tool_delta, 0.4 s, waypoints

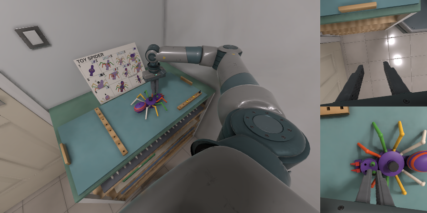R -34 512 567, 0 100 0, -88 0 -47, 11. L -569 460 47, 1 100 0, 67 0 -74, 50. Base. Head -39 49. Camera 1387, 0 76 65, 100 0 0

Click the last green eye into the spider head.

R500500509500500500489 L500500500 B500500500 E501500
